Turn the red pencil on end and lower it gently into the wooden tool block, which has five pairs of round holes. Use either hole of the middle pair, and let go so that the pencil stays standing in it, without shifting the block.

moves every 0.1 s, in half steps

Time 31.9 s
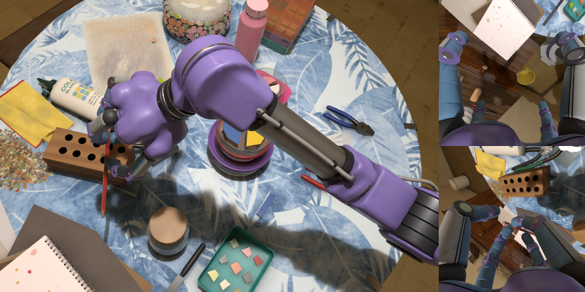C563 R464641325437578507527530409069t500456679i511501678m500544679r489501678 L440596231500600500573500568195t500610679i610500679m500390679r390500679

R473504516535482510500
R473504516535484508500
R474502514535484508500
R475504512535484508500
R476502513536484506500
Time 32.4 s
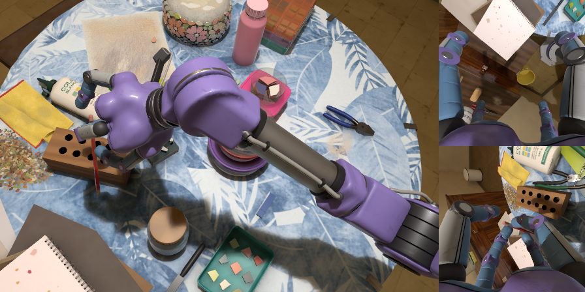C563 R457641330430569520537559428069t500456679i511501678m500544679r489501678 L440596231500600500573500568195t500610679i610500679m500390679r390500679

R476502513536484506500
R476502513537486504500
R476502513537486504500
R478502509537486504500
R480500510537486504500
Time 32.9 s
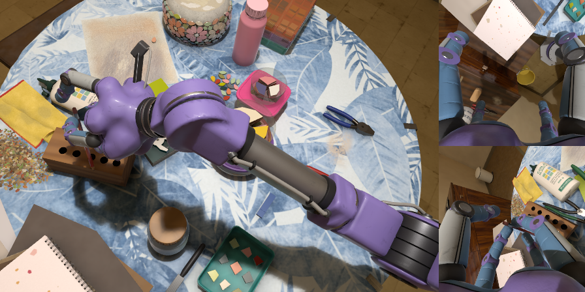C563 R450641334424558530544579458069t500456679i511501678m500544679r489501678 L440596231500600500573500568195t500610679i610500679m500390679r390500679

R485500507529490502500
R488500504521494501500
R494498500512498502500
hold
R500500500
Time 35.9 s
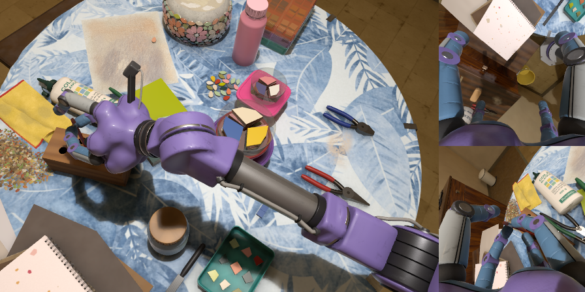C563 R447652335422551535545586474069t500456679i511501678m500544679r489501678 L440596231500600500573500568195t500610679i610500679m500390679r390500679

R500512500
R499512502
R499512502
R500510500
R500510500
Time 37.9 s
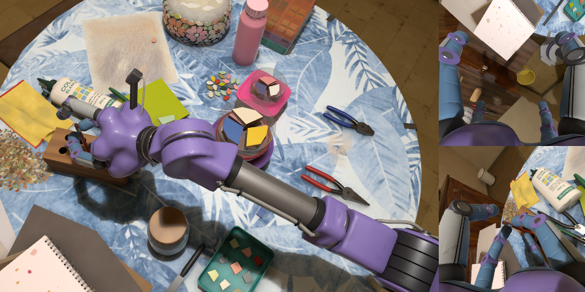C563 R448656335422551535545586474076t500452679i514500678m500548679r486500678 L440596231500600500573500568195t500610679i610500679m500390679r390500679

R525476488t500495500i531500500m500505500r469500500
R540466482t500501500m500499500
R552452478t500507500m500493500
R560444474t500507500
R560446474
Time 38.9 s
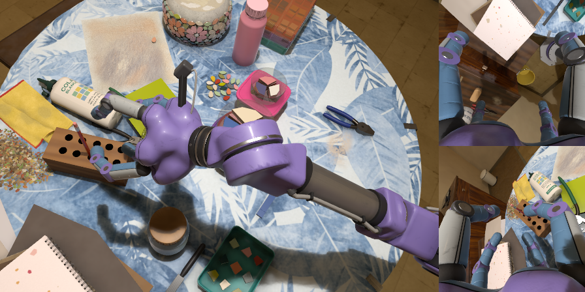C563 R468638326422551535544586474070t500455679i545500679m500545679r455500679 L440595231500600500573500568195t500610679i610500679m500390679r390500679

hold
hold
hold
hold
hold
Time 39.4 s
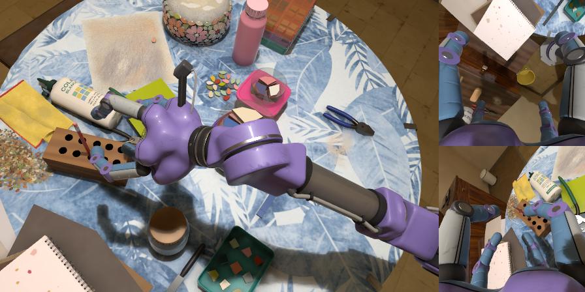C563 R468638326422551535545586474070t500455679i545500679m500545679r455500679 L440596231500600500573500568195t500610679i610500679m500390679r390500679

hold
hold
hold
hold
hold
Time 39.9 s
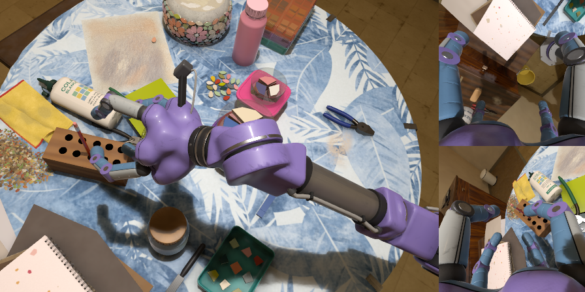C563 R468638326422551535545586474070t500455679i545500679m500545679r455500679 L440596231500600500573500568195t500610679i610500679m500390679r390500679

done
